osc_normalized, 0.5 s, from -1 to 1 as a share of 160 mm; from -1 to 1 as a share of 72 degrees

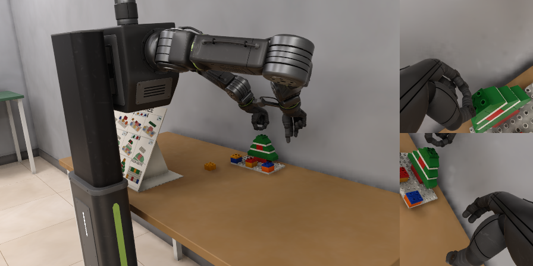R 443 -273 163, 1 -1 -100, 90 43 0, 56, tips 13 5 104, 20 73 105, 5 73 105, -9 34 55, -19 34 49. L 528 -57 130, 0 1 -100, -100 -5 0, 0, tips 14 -35 90, 17 -42 91, 5 -36 55, -8 -33 51, -18 -33 45. Base. Camera -491 -1044 506, 58 78 -25, 79 -61 -8

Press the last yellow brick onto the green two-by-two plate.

[-0.207, 0.687, 0.049, 0.001, 0.000, 0.324, -0.38, 0.000, 0.000, 0.000, 0.000, 0.000, 0.000, 0.000, 0.000, 0.000, 0.000, 0.000, 0.000, 0.000, 0.000, 0.000, -0.206, 0.525, 0.294, -0.002, 0.001, -0.210, 0.28, -0.016, 0.146, 0.012, -0.021, -0.166, 0.010, -0.002, 0.001, 0.040, 0.001, 0.001, 0.022, -0.003, 0.001, 0.025, 0.000, 0.000, 0.000]
